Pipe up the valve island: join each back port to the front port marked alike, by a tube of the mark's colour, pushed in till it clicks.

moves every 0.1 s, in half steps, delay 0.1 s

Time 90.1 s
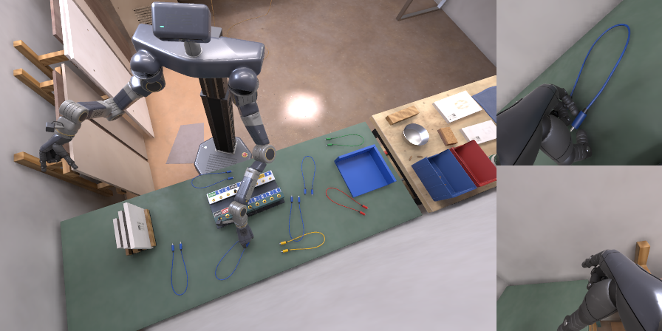C570 R315716326508564424401500490071t515488623i515606624m506543574r490541566l479539560e330747414 L495823266499600500465500594013t517473606i517433608m506456574r490460566l478461560e520759361

L500506502500462500500i501505500e475492481
L498504502500462498500i500505500
L498502502500462498500i500505500
L500502502500464500500t500499500
L500502504502478500500t500497500i501504500
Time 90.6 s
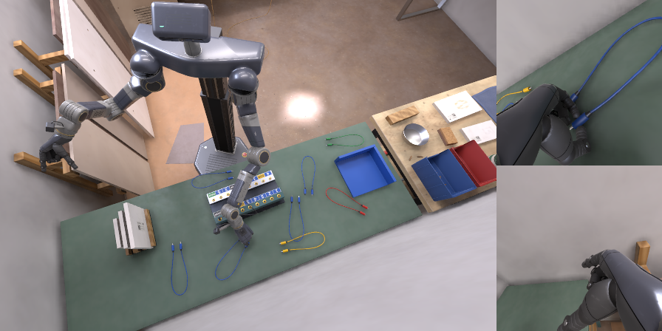C570 R315717326508564424401500490071t515488623i515606624m506543574r490541566l479539560e331747414 L495823266499600499434500575004t518468606i518441607m506456574r490460566l478461560e513757356

L498502504502492500500t500496500i501504501
Lt500498499i500502499
Lt501492496i501507496m500500498r500500498l501500498
Lt501486492i502513492m500500497r500500497
Lt502485491i503514491m500500497l501500497
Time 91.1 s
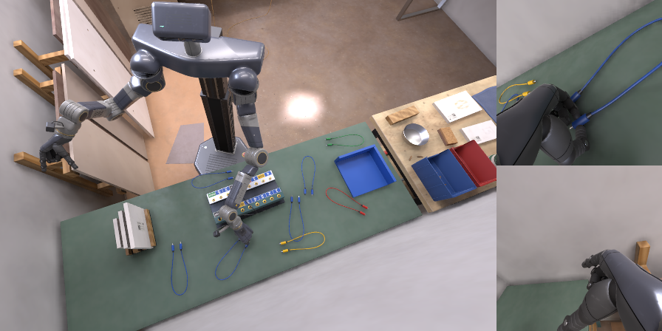C570 R315716326508564424401500490071t515488623i515606624m506543574r490541566l479539560e330747414 L495823266499600500431500573001t518466606i519443607m506456572r490460564l479461558e512757356

Lt502484492i502515492m500500497r500500497
Lm500500497r500500497l501500498
Lm500500497l500500498
Lm500500497r500500497l500500498
L500496502
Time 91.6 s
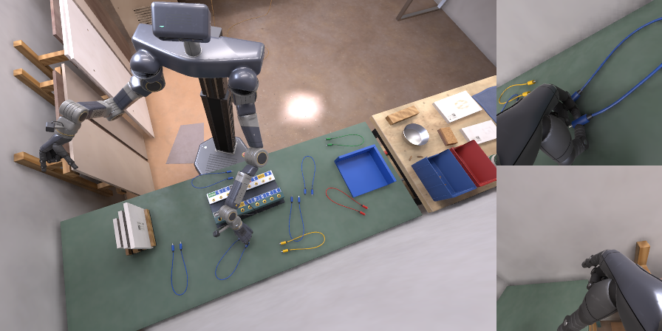C570 R315716326508564424401500490071t515488623i515606624m506543574r490541566l479539560e330747414 L495823266499600500431500573000t517465606i520444607m506456568r490460561l479460555e512757356

L500484502m500500497r500499497l500499498
L498462500498500502500
L498430500494498504500i502515491m500500497r500499498l500499498
L496404502490498508500e536492506
L496386504487498513500e542490508
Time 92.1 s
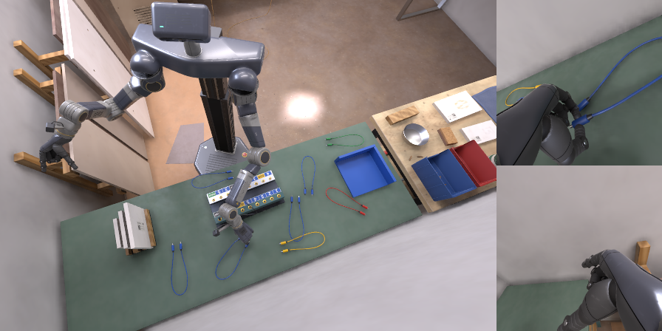C570 R315717326508564424401500490071t515488623i515606624m506543574r490541566l479539560e330747414 L495812266497600497431500572000t517465606i519444607m506456564r490459558l478459553e515757356

L496378504483498515500m500499499r499499499l500499499e538490508
L494374502481500515500e532490506
L490372503479504515500e530488504
L488374505477510513500i502515490r500498499e528486505
L488374505474514509500e526484503
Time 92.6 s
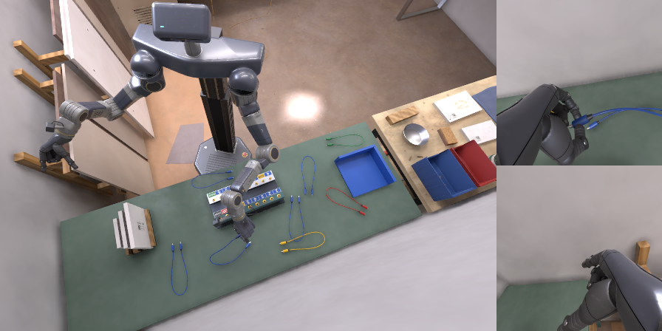C570 R315717326508564424401500490071t515488623i515606624m506543574r490541566l479539560e330747414 L493777266483596479432503573000t517465606i519444607m506455563r490458556l478458552e525754358

L486376505472516507500e524484501
L484378505470520506500e522482499
L480378505470524502500e522478499
L478376505468526498500e522474497
R498502502 L474378507464528494500e520474495
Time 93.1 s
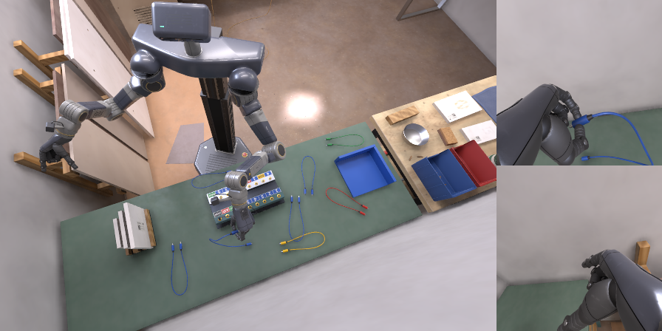C570 R315716326508564424401500490071t515488623i515606624m506543574r490541566l479539560e330747414 L489742266473587458446522581000t517465606i520444607m506455563r490457556l478458551e532749358

L470380508461530488500t504485492i502515490e520474495
L466382508461532484500e518470493
L460386508461532480500e518466493
L456394510459532476500e518466493
L452402510459530474500e514464491
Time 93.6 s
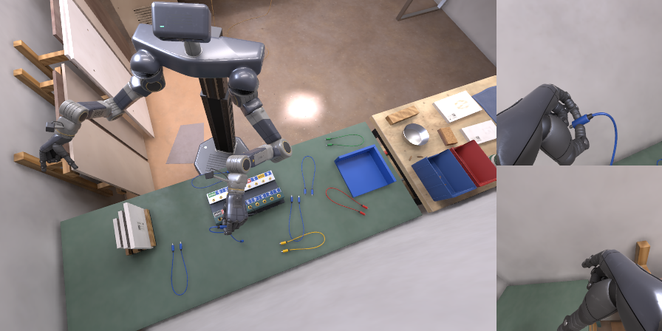C570 R315716326508564424401500490071t515488623i515606624m506543574r490541566l479539560e330747414 L480708267469572438477558578000t518465606i519444607m506455563r490457556l478458551e537740356

L447408513463528472500e509458488
L443416513467526472500e503454484
L443430513473520477500e497456482
L449446513481514483500
L460464510490508491500
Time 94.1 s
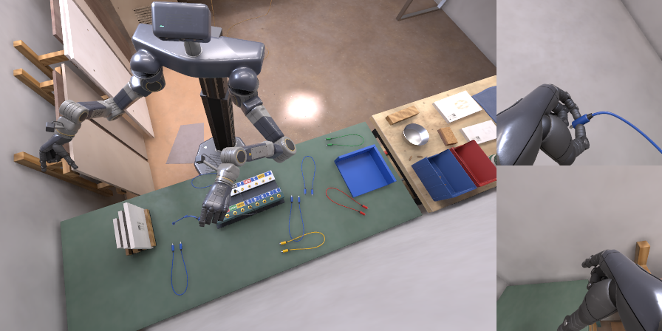C570 R315716326508564424401500490071t515488623i515606624m506543574r490541566l479539560e331747414 L465685269469558425511581558000t518465606i519444607m506455563r490457556l478458551e538728352

L474478505
L488490503498500500500
hold
hold
hold
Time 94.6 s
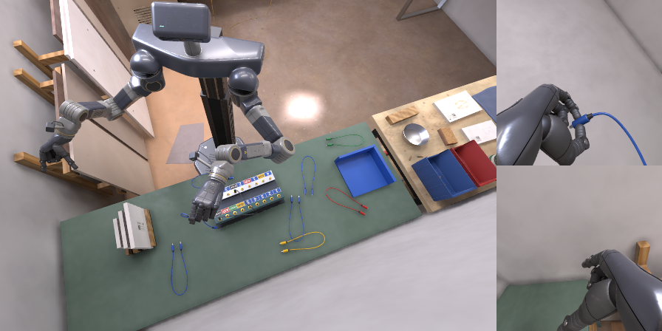C570 R315717326508564424401500490071t515488623i515606624m506543574r490541566l479539560e331747414 L461681270469556424514582555000t518465606i519444607m506455563r490457556l478458551e536723349

hold
hold
L498502504
hold
hold
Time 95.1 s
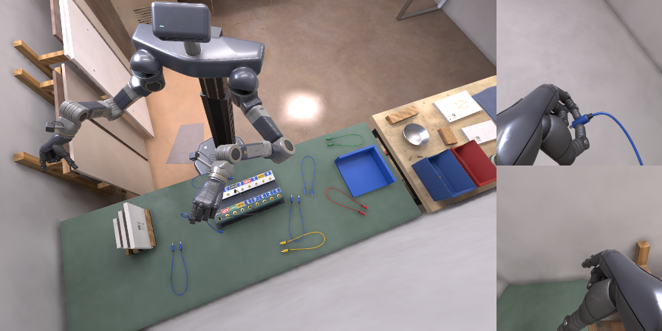C570 R315717326508564424401500490071t515488623i515606624m506543574r490541566l479539560e331747414 L461681270469556424514582555000t518465606i519444607m506455563r490457556l478458551e536724350

L496500502
hold
hold
hold
hold
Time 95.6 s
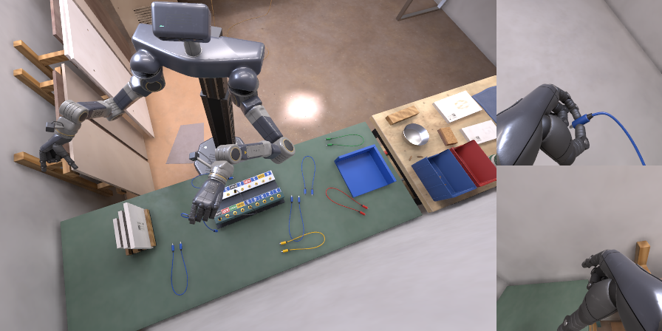C570 R315717326508564424401500490071t515488623i515606624m506543574r490541566l479539560e331747414 L461681270469556424514582555000t518465606i519444607m506455563r490457556l478458551e536724350

hold
hold
hold
hold
hold
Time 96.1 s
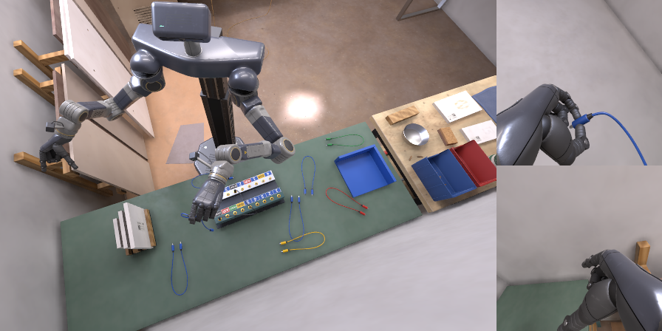C570 R315717326508564424401500490071t515488623i515606624m506543574r490541566l479539560e331747414 L461681270469556424514582555000t518465606i519444607m506455563r490457556l478458551e536724350

hold
hold
B498502504
B493507515
B487513529
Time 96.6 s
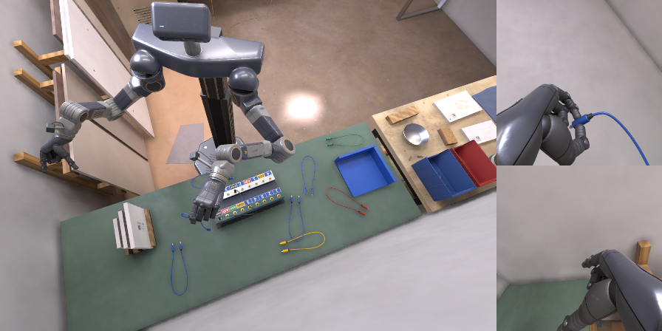C570 R317717324510564424401500488071t515488623i515606624m506543574r490541566l479539560e333747413 L464681271471557423514582555000t518465606i519444607m506455563r490457556l478458551e539724352

B481520542
B475525553
B470529562
B468531569
L497498506500502500500 B467532572
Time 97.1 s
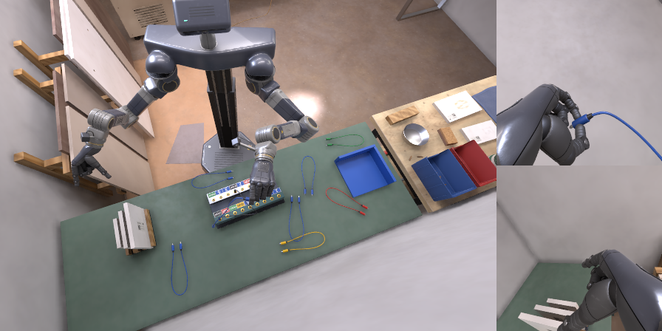C570 R356717313523564427405500470071t515488623i515606624m506543574r490541566l479539560e350747404 L511681288485556419503582557000t518465606i519444607m506455563r490457556l478458551e564724376

Lt504485492 B467532571
B468530568
B470528562
B475524554
B480519543
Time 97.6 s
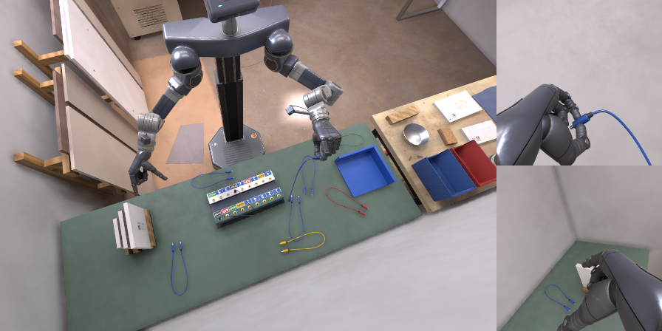C570 R412716309541564435416500446071t515488623i515606624m506543574r490541566l479539560e382747396 L567681325506556418488582556001t519465606i519444607m506455563r490457556l478458551e596723425

B486513530
B493508515
hold
hold
hold
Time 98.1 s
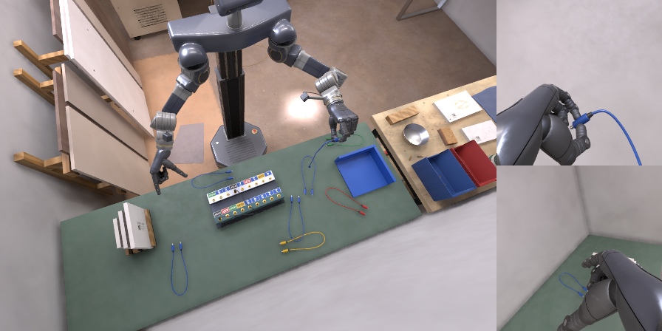C570 R427717310546564439420500440071t515488623i515606624m506543574r490541566l479539560e395747395 L581681337512557418484582555001t519465606i519444607m506455563r490457556l478458551e604723444

hold
hold
hold
hold
hold
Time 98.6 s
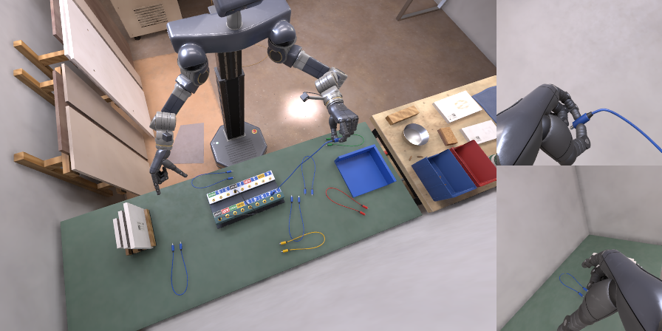C570 R428716310546564439420500440071t515488623i515606624m506543574r490541566l479539560e395747395 L581681338512556418484582555001t519465606i519444607m506455563r490457556l478458551e605723444

hold
hold
hold
hold
hold
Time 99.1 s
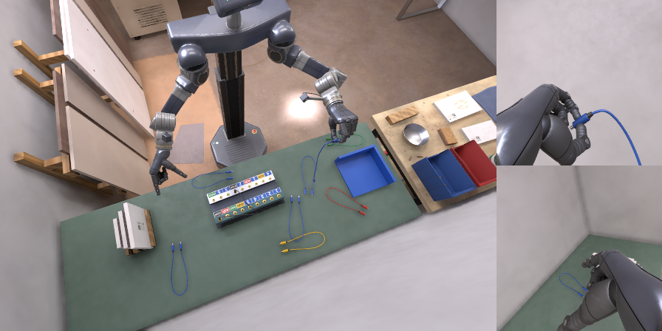C570 R427717310546564439420500440071t515488623i515606624m506543574r490541566l479539560e395747395 L581681337512557418484582555001t519465606i519444607m506455563r490457556l478458551e605723444

hold
hold
hold
hold
hold
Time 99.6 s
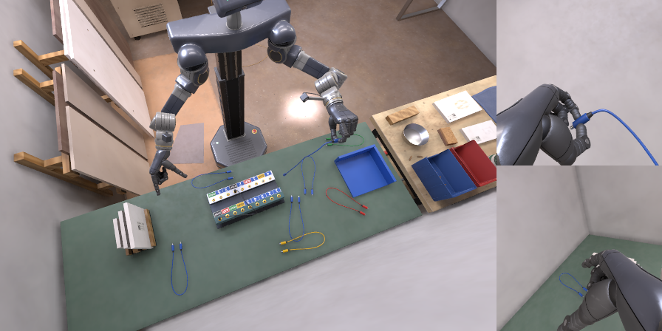C570 R427717310546564439420500440071t515488623i515606624m506543574r490541566l479539560e395747395 L581681337512557418484582555001t519465606i519444607m506455563r490457556l478458551e605723444

hold
hold
hold
hold
hold
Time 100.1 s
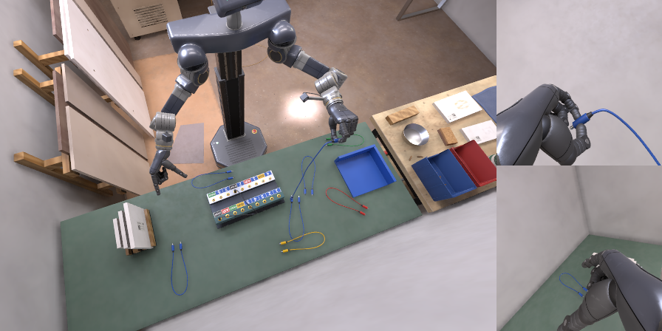C570 R427717310546564439420500440071t515488623i515606624m506543574r490541566l479539560e395747395 L581681337512557418484582555001t520465606i519444607m506455563r490457556l478458551e605723444

hold
hold
hold
hold
hold
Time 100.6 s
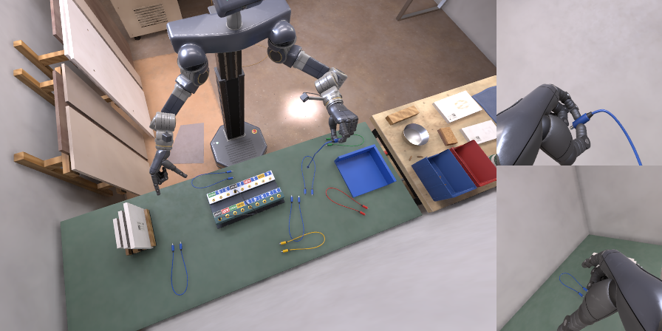C570 R427717310546564439420500440071t515488623i515606624m506543574r490541566l479539560e395747395 L581681337512557418484582555001t519465606i519444607m506455563r490457556l478458551e605723444

R509502505t500508501i500494502 Lt501485493i503515489
R528504508500498500500t500513501i500488502
R556508514503494504500t500514501
R580512520503492506500i500488500e524490472
R600514524506488510500i500490499e531484462
